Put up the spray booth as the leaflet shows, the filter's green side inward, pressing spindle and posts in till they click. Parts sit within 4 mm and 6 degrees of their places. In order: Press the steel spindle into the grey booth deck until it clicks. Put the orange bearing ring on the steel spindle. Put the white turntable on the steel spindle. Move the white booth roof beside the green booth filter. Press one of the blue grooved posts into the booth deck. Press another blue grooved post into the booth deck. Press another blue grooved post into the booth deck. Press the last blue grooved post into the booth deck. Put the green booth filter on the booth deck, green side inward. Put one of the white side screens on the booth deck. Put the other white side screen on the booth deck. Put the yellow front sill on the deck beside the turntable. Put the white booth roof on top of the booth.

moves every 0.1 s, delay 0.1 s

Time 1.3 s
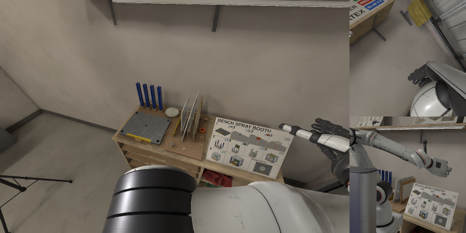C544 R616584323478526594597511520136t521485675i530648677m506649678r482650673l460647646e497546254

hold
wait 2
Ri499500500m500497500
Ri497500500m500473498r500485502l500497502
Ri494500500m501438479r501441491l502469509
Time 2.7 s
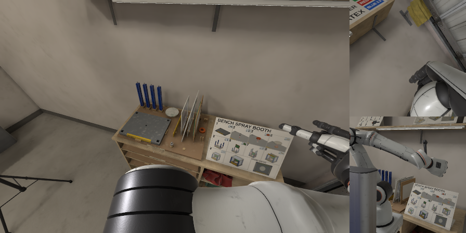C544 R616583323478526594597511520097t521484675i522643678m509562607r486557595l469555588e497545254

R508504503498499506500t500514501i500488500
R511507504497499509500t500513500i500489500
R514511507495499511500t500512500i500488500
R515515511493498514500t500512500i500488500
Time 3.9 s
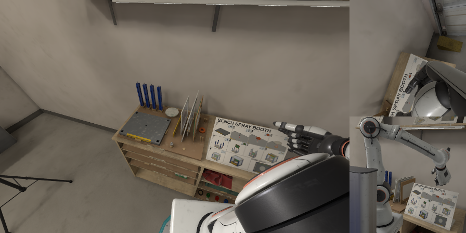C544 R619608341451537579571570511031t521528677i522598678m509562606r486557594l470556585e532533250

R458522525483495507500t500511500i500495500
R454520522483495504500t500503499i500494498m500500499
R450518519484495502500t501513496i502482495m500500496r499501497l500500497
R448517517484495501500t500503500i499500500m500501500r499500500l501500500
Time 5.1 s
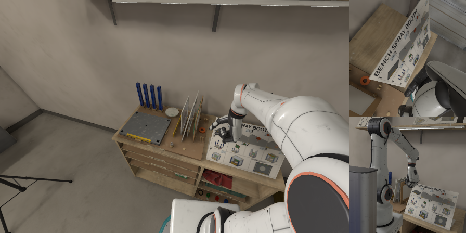C544 R558637363447578533573562471011t521543677i522589678m509562606r486557594l469556584e543532252

R453535509492499487500
R455537508494499486500
R455539508496499484500
R454542507499498482500i500501501
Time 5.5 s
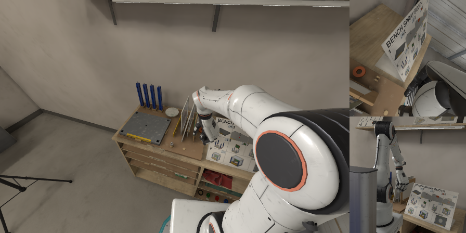C544 R538653367465591521584541465012t521543677i522589678m508562606r486557594l470556585e542534270

R454541506502497482500
R454538505505497483500m499500500
R455533504508496484500i500501500
R457529503511495486500i501501500
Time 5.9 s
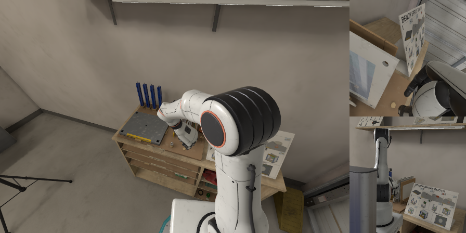C544 R519671371492597521594515468012t521543677i522590679m508562606r486557594l470556585e526542290

R463522501511496490500m499500500
R470516500510496493500
R479509500508496496500
R485505500505497498500i500501500m499499499
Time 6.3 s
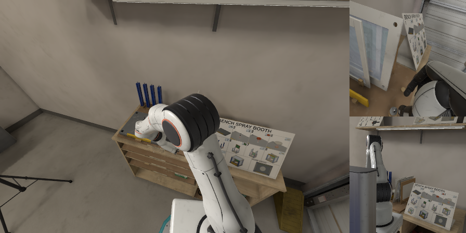C544 R503681373508593536597501475012t521542677i524590679m507562606r486557594l470556585e509551296

R492501500503499500500i501501500
R498500500m499500500
Ri500501500m499500500
Rm499500500
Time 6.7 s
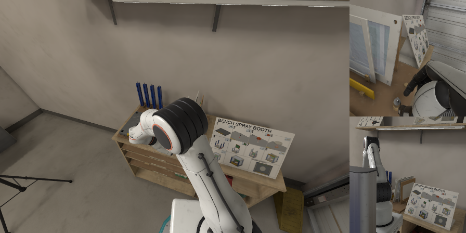C544 R498683374510591541597500478012t521542677i525590678m506562606r486557594l470556585e506553297

Rm499500500
Ri500501500m499500500
Rm498500500
R502498499i501501500
hold
R502499499i501501500m498499499
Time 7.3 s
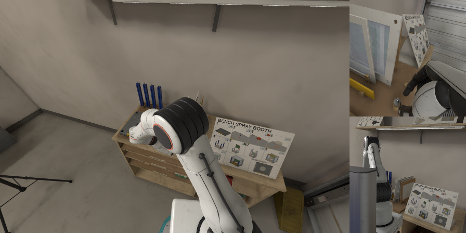C544 R498682374509591541598500478012t521542677i526589678m504563606r486557594l470556585e506553296

hold
Ri501502500m498499499
Ri501502500m498500500
R501499502m498500500
R501498505501500499500m498500500
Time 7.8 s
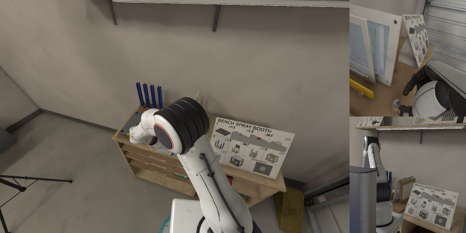C544 R498682374509591541598500478012t521542677i529589678m503562606r486557594l470556585e506553296

R502499508i500501500m498500500
R502501508501500500500
R502503508
R501504506501500500500
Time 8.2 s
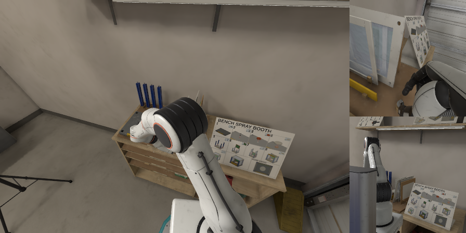C544 R499683377510590542597499478012t521542677i530588678m502562606r486557594l470556585e506554298

R501506503
R501506500
R501504499
R501502499
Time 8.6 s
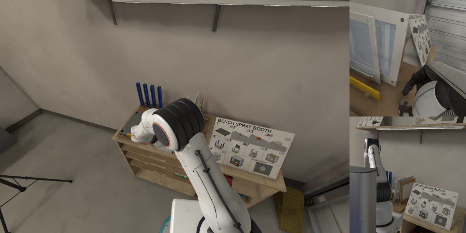C544 R499685379510590542597499478012t521542677i530588678m501562606r486557594l470556585e505556300

hold
hold
Rt500505499i499503500
Rt500506500i499502501
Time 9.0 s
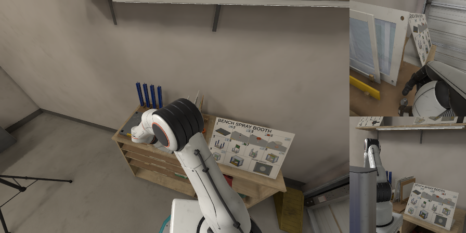C544 R499686379510590542597499478011t521543677i530588678m501562606r486557594l470556585e504556300

Ri499502500
Rt500504500
Rt500505500i499500500
Rt500505500i499502501
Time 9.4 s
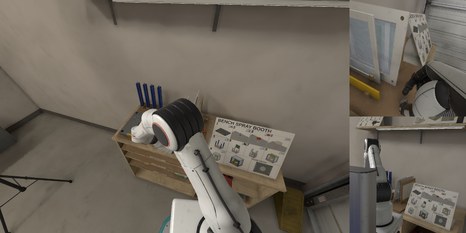C544 R499686379510590542597500478005t521549677i530589678m501562606r486557594l470556585e504556300

Rt500504500i499502500
Rt500505500i499500500
Rt500500499r499500500
Ri499501500
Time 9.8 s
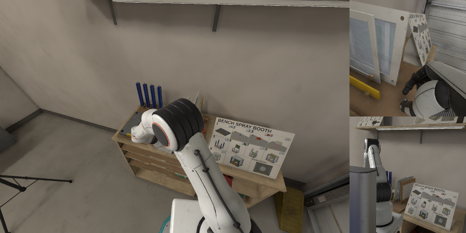C544 R499686379510590542597500478001t521554677i530590678m501562606r486557594l470556585e504556300

Rt500499500i499500500
Rt500499500
Rt500499500i499501500
Rt500499500i499500500
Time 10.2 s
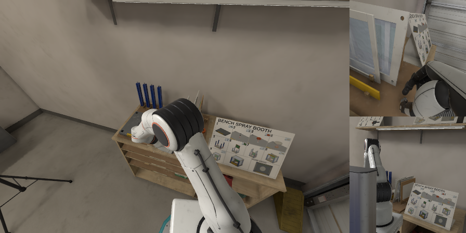C544 R499686379510590542597500478003t521552677i530590678m501562606r485557594l470556585e504556300

hold
Ri499501500
Ri499500500
hold
Ri499501500
Rt500503499i499502499m500500499r500500499l500500499
Rt501509497i500497498m500500496r500501496l500500497
Rt500504500i499502500m499500500r501500500l501500500
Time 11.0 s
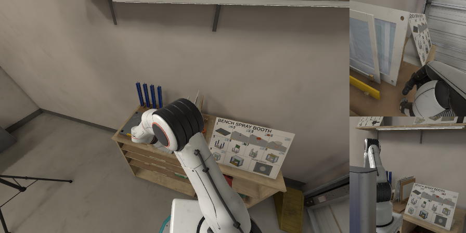C544 R499686379510590542597500478002t521552676i530590677m501562605r485557594l469556585e504556300

Rt500496501i499504501
Rr500500502
hold
Rt500499500i499502500
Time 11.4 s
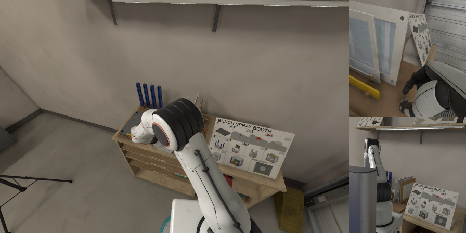C544 R499686379510590542597500478006t521551677i530593678m501562605r485557594l470556585e504556300

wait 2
Ri499502500
Rt500502500i499504500
Rt501508498i500497499m500500497r500500497l500500497
Rt502514495i501489497m500499495r500500496l501500496
Rt501515495i501487497m500499495r500500496l501501496
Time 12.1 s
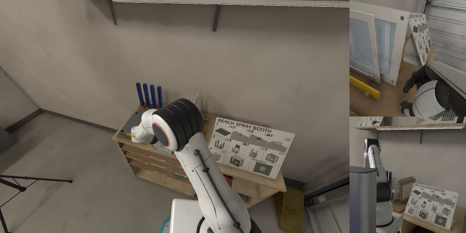C544 R499686379510590542597500478005t522553676i531597678m501562605r485557593l470556584e504556300

Rm500499495r500500496l501501496
R502499498m500499495r500501496l501501497
Ri498498499m501499495r500501496l501501497
Rt501510496i497498499m503500495r500501496l500501497
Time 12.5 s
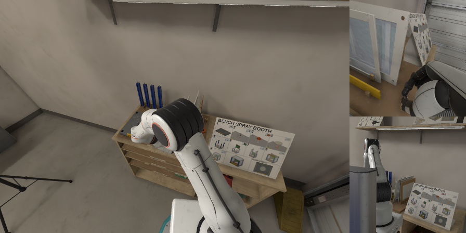C544 R499686379510590543598500478000t522559674i532585675m502561598r485557587l470557579e504556300

Ri496497499m503500495r500501496l500501497
Rm503500496r500501496l500501497
Ri497496499m502501497r500501497l500501497
Rm502502498r500502497
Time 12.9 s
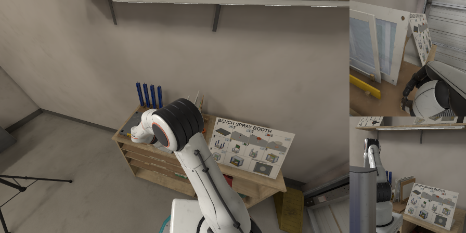C544 R499686379510590543598500478000t522559674i528585675m505560592r485558582l469559575e504556300

R502499498t501511497
R501499499i499495499m501502498r500502499
R499500500t500511497m501502499
Rt501511496i500493498
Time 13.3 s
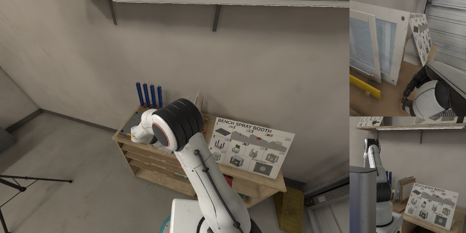C544 R498686379510590543598500478000t521559675i525586675m507563590r486560580l468559573e504556300

Rt500511496i500491497
Rm501500500
hold
R501499499
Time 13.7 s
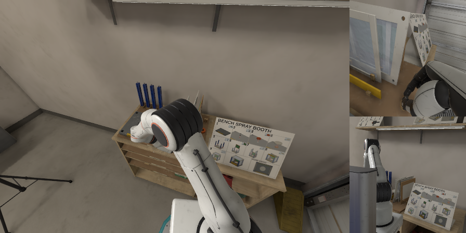C544 R498686379510590543597500478000t520561674i524586676m508564589r486561580l468559573e504557300

R501498499t500510497
R501495499
R501492499
R500488501
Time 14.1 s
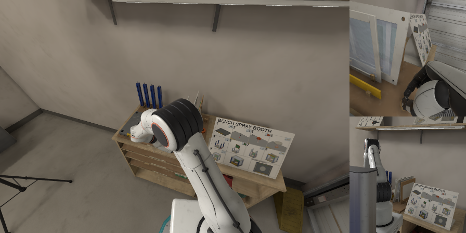C544 R498685379510590542597500478000t519560675i524586676m509564589r486561580l468559573e504556300

R496485504500498500500t501511496i501490497
R491481508500495500500
R486480512500493500500
R481481516501492500500
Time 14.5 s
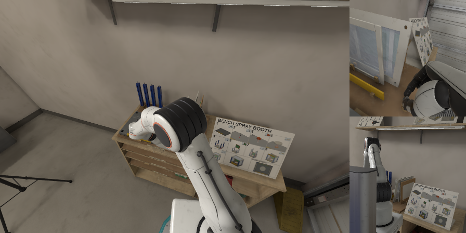C544 R496679381509590543598500481000t517561675i524586676m509564589r486561580l468559573e506554298

R475484522501489500500
R470488526500487500500t502511496
R468493528500486500500
R466497530501485501500
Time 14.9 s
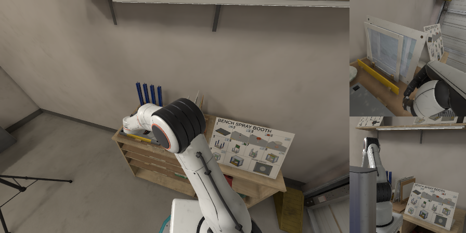C544 R485672391502590543600499497000t517561674i524586676m509564589r486561580l468559573e504555298

R465502532501484501500
R464506532501484501500
R464508532501484501500t502510497
R464507532501484501500
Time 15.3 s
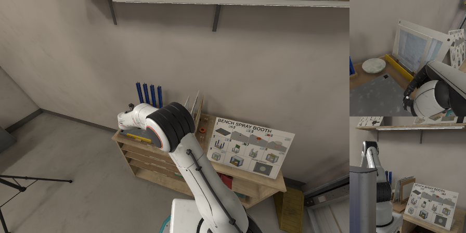C544 R469673405493590542598499519000t516561674i524586676m509564589r486561580l468559573e499562303

R468506529501485501500
R471506526501487502500
R476505521501489502500
R482503516502491501500
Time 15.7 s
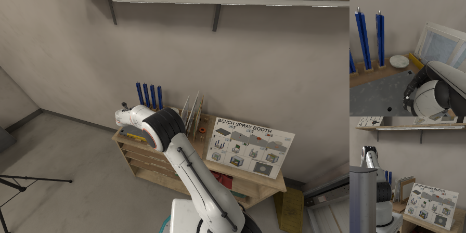C544 R454676418484591539592499540000t515561675i524586675m509564589r486561580l468559573e495571308

R488502511502494501500
R492501507501496501500
hold
hold
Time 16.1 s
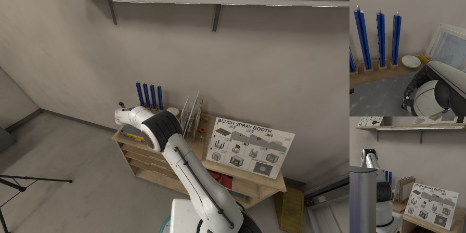C544 R447678424480590538587499548000t515561675i524586675m509564589r486561580l468559573e493575310

hold
hold
R501499499500500501500
R501499500499500502500
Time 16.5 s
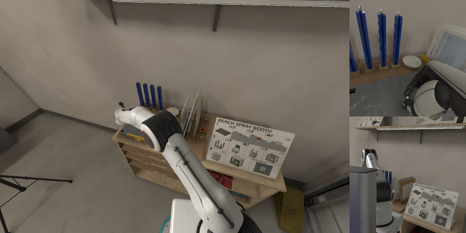C544 R447678424480590538587499549000t515561675i524586675m509564589r486561580l468559573e493575310

R501499500498500503500
R500500500497500504500
R500501500497500504500
R501502500498500503500
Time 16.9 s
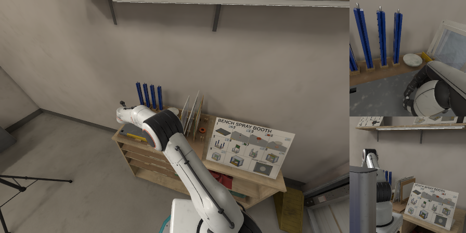C544 R447678425476590536587504549000t515561675i524586675m509564589r486561580l468559573e495574311

R501503499499500502500
R501504499
R501499499500500500500
hold
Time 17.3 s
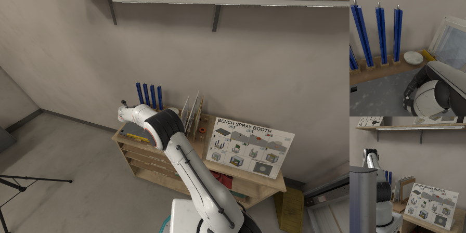C544 R446679425473590535587507549000t515561675i524586675m509564589r486561580l468559573e495574312

hold
hold
hold
hold
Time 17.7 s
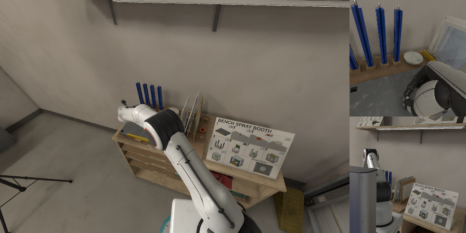C544 R447679425473590534587507549000t515561675i524586675m509564589r486561580l468559573e495574311

R501498499
R501497499
R501496499
R501495499
hold
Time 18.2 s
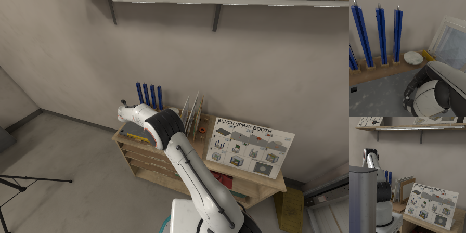C544 R447678425473590534587507549000t515561675i524586675m509564589r486561580l468559573e495574311

R501497499
hold
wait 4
R500498498
hold
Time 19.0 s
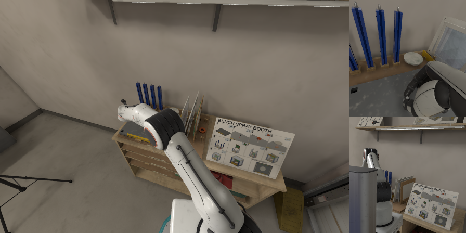C544 R447678425473590534587507549000t515561675i524586675m509564589r486561580l468559573e496573311

hold
hold
hold
R502500499499500500500
R502502499
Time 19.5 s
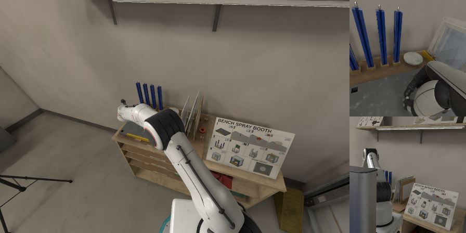C544 R446678424473590534587507549000t515561675i524586675m509564589r486561580l468559573e495573311

R502503499499500501500
R501504499
R501504499
R501504499
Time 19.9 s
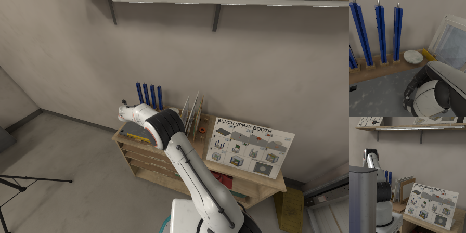C544 R447680424473590533587509549000t515561675i524586675m509564589r486561580l468559573e496574312

R501503499
R501503499
R501502499
R501501499
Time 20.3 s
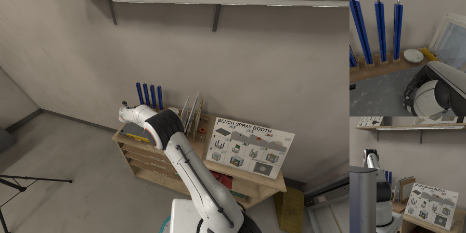C544 R447682424473590533587509549000t515561675i524586675m509564589r486561580l468559573e495575312

hold
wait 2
R501499499
R501500499
R501501499
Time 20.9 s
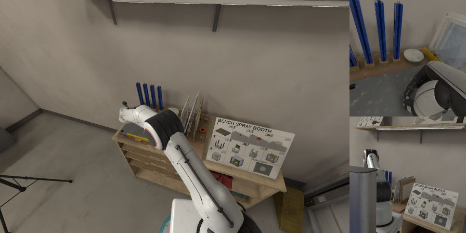C544 R447683424473590533587509549000t515561675i524586675m509564589r486561580l468559573e495575312

R501502499
R501503499
R501504499
R501506499
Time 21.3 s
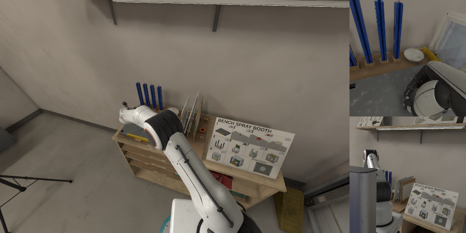C544 R447683425473590533587509549000t515561675i524585675m509564589r486561580l468559573e495576313

R501508498
R501509498
R501510498
Rt508513496i500493499
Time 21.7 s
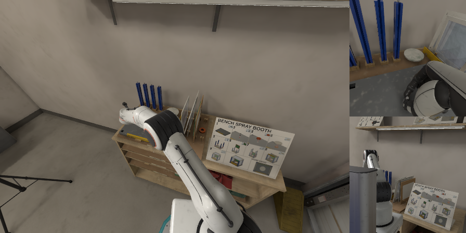C544 R446684425473590534587508549000t515561675i524585675m509564589r486561580l468559573e494576313

hold
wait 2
R501504499t505510497i499495499
R502500499500500500500t502503499i500498500
R502499499t500499500i501500500
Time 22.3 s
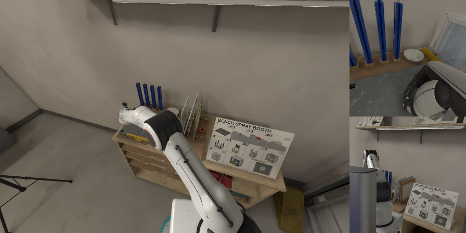C544 R446684425473590534587508549000t516560675i524585676m509564589r486561580l468559573e494576313

Rt501499500i501501500
Rt500498500i500502500
Rt501498500i500502500
Rt501498500i500503500
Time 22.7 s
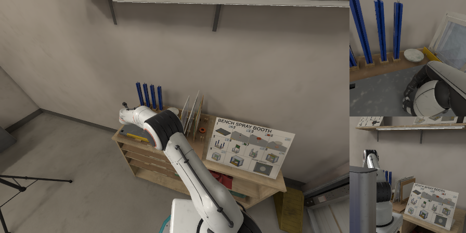C544 R447684425473590534587508549000t515557675i524587676m509564589r486561580l468559573e495576312

Ri500501500
R501497499t502491501i499506501m500499505r500498503l500499502
R501493499t503480501i498513502m500498510r500499505l501497507
R502489498499501501500t504476501i498520502m500497511r500496507l501498505
R505485497498503502500t503479501i498518501m500500508r500498508l502497505
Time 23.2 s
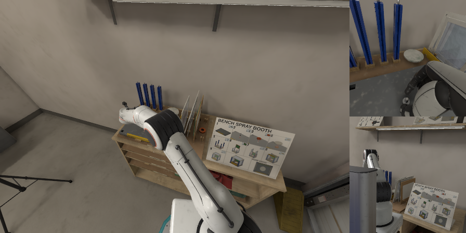C544 R447682424473590534587508549016t519542676i523598678m509562597r486559584l469557577e495575312

R510482497498506502500t502488500i499510500m500500506r500499507l501498504
R514478496497508503500i499502500m500501504r500501505
R517477494495511505500i499498500r500500503l501500503
R521477492494514506500t500499500i500497500r500500502
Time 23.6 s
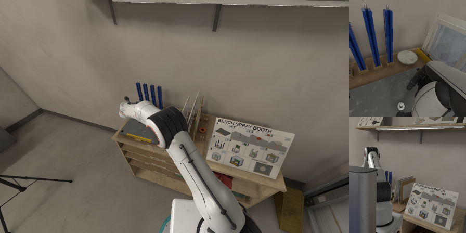C544 R452674423472590533591514539039t521527676i521611678m509562605r486557592l470555582e498571311

R524479491493515506500i500496500l500501502
R525479491492515506500
R526479492492516506500
R526480492493516506500
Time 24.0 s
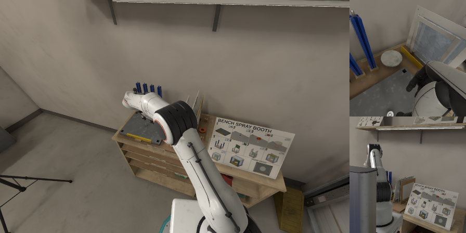C544 R462665419470590531595526515037t521526676i521607678m509562605r486557594l469555584e503565310

R525480491493516506500
R526479491492516506500
R526480491492516506500
R525480491493516506500
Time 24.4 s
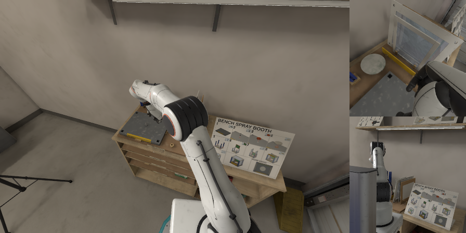C544 R472657415469590529593536489037t521526676i521607678m509562605r486557594l469555585e510561310

R525480491493515506500
R526479492492515506500
R526480492492516506500
R526480491492516506500
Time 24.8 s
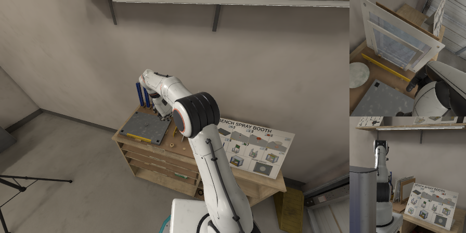C544 R482650412467590528585541467037t521526676i521607678m509562605r486557594l469555585e516557310

R527480491493516506500
R527480492493516507500
R526479491492516507500
R526480491492516506500
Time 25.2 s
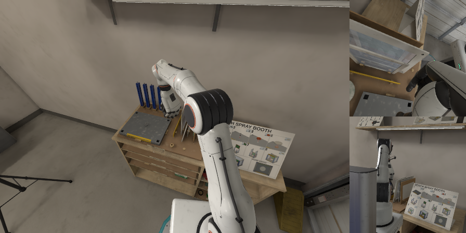C544 R494640408464589527567545441037t521526676i521607678m509562605r486557594l469555585e523555309

R526480491493516506500
R526480491493515506500
R527480491492515507500
R526481491492516506500
